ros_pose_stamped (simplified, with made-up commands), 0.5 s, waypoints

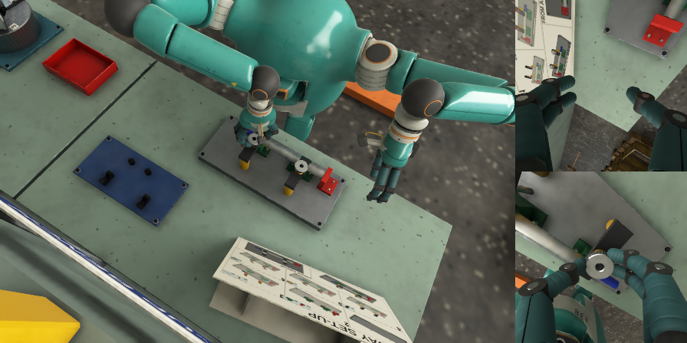R 343 -2 976, 1 0 -100, 51 -86 1, 25, tips 0 -25 144, 12 15 146, -12 19 146. L 399 317 1079, 34 9 -94, -93 -10 -35, 63, tips 0 41 145, 12 -40 147, -12 -39 146. Camera 803 106 1766, -43 -7 -90, -36 93 9
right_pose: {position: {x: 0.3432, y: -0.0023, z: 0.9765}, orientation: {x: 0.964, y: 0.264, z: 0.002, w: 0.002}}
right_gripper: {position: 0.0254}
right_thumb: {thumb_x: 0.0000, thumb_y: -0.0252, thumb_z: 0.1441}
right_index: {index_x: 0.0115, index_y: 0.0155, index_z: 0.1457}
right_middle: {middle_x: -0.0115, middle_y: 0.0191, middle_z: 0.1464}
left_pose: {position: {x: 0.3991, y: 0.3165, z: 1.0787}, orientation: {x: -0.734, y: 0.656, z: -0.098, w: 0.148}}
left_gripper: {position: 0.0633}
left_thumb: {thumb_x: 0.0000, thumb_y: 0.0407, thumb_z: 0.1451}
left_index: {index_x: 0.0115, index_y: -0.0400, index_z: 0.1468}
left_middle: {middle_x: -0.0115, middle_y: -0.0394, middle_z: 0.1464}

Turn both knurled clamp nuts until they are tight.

right_pose: {position: {x: 0.3424, y: -0.0020, z: 0.9765}, orientation: {x: 0.986, y: 0.167, z: 0.002, w: 0.003}}
right_gripper: {position: 0.0104}
right_thumb: {thumb_x: 0.0000, thumb_y: 0.0058, thumb_z: 0.1294}
right_index: {index_x: 0.0115, index_y: -0.0078, index_z: 0.1343}
right_middle: {middle_x: -0.0115, middle_y: -0.0102, middle_z: 0.1334}
left_pose: {position: {x: 0.3987, y: 0.3169, z: 1.0788}, orientation: {x: -0.734, y: 0.655, z: -0.098, w: 0.148}}
left_gripper: {position: 0.0641}
left_thumb: {thumb_x: 0.0000, thumb_y: 0.0406, thumb_z: 0.1451}
left_index: {index_x: 0.0115, index_y: -0.0405, index_z: 0.1467}
left_middle: {middle_x: -0.0115, middle_y: -0.0402, middle_z: 0.1462}
